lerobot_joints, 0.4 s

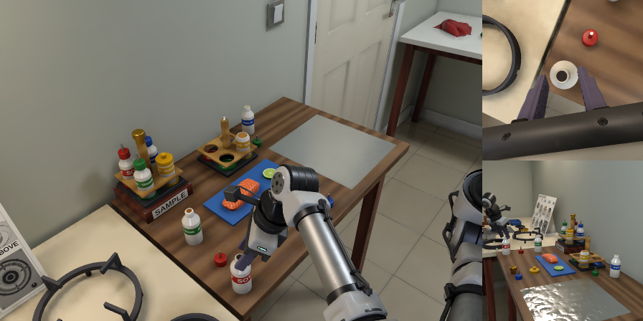R joints -96 96 74 134 -81 -88 113, 617 209 109, 38 22 -90, 49 -87 0, 39. Torso joints 589. Base. Camera 301 578 735, 50 -61 -62, -80 -60 -5
{"j1.pos": -96.5, "j2.pos": 95.6, "j3.pos": 74.0, "j4.pos": 133.8, "j5.pos": -81.0, "j6.pos": -87.5, "j7.pos": 113.0, "grip.pos": 35, "t1.pos": 588.7, "forward.pos": 0.0, "left.pos": 0.0, "turn_left.pos": 0.0}

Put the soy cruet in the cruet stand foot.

{"j1.pos": -96.2, "j2.pos": 94.9, "j3.pos": 75.3, "j4.pos": 133.3, "j5.pos": -79.5, "j6.pos": -87.0, "j7.pos": 113.3, "grip.pos": 35, "t1.pos": 588.7, "forward.pos": 0.0, "left.pos": 0.0, "turn_left.pos": 0.0}
